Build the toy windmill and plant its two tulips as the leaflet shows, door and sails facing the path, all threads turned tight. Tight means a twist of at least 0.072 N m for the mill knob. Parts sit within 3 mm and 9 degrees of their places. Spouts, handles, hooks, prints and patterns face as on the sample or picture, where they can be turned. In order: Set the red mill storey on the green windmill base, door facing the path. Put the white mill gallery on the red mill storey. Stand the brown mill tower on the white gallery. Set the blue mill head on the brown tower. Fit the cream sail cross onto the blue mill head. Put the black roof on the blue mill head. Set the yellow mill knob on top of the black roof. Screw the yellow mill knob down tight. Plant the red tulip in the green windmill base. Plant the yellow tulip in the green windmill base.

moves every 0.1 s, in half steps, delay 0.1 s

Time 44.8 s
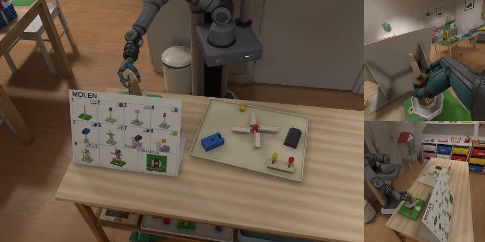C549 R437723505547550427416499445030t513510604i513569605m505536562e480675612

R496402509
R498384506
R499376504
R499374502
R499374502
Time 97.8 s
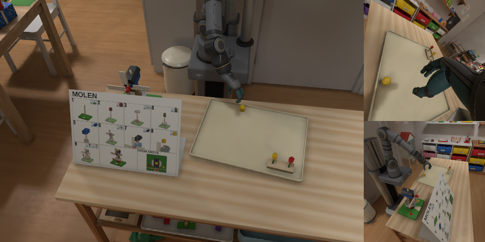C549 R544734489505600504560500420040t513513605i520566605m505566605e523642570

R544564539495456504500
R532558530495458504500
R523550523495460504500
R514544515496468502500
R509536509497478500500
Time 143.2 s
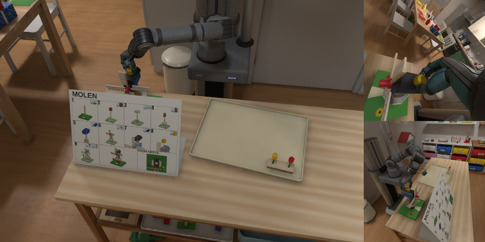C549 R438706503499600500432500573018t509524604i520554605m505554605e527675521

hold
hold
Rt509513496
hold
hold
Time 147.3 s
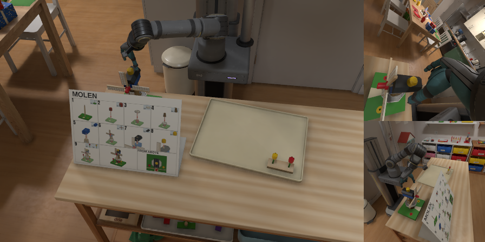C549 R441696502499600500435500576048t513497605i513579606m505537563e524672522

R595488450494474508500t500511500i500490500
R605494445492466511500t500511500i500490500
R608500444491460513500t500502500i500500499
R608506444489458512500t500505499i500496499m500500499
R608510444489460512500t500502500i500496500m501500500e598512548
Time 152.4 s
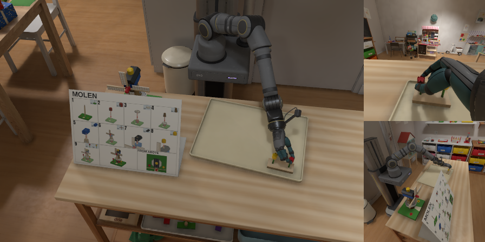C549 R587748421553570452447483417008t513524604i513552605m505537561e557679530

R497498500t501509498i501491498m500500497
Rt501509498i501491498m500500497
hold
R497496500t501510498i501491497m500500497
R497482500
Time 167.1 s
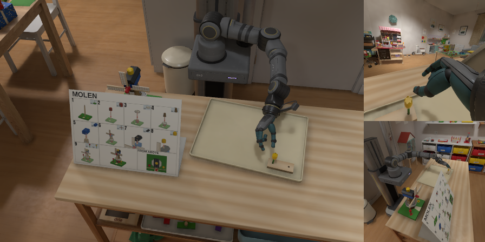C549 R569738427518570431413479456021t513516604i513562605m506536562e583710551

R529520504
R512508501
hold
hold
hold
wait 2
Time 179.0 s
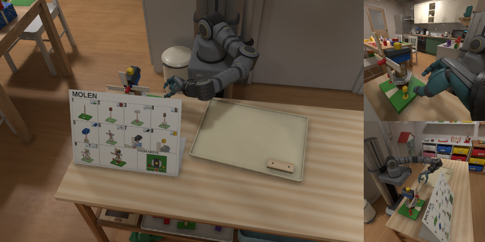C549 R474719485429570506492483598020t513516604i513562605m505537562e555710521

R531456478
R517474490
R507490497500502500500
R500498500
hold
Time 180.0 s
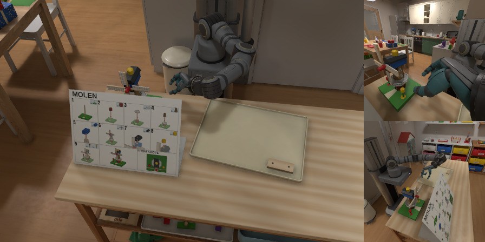C549 R479711481429570510497483599020t513516604i513562605m505537562e550704518

hold
hold
hold
hold
hold
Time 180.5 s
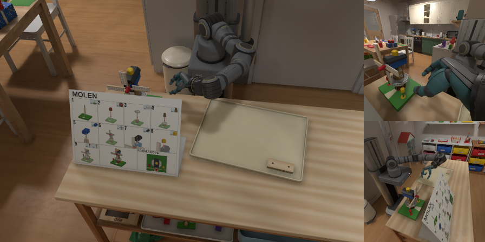C549 R479711481429570510497483599020t513516604i513562605m505537562e550704518

done
